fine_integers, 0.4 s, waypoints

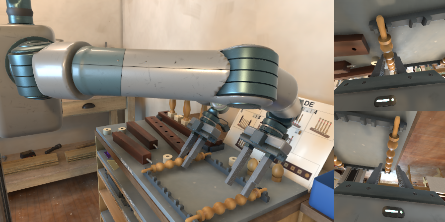R 514 -440 93, -60 -1 -80, 1 -100 0, 50. L 510 -175 38, -60 0 -80, 0 -100 0, 30. Base. Camera 33 -869 497, 48 82 -30, 87 -50 3
51436,-44017,9330,29741,63,-9949,5009,51016,-17472,3825,29776,-1,-9924,3000,0,0,0

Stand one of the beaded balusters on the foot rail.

51420,-44004,9346,29746,59,-9933,5009,51989,-15136,11708,30201,-19,-8483,1596,-4,12,4
